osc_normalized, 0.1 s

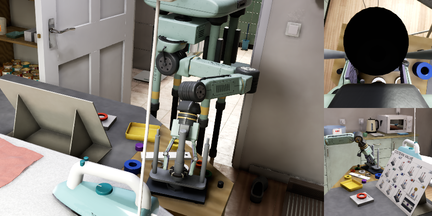R 748 325 80, 50 16 -85, 30 -95 0, 70. Camera 1670 732 760, -80 -42 -43, -50 86 8

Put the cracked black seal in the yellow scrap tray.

[0.000, 0.000, 0.000, 0.000, 0.000, 0.000, -0.16]
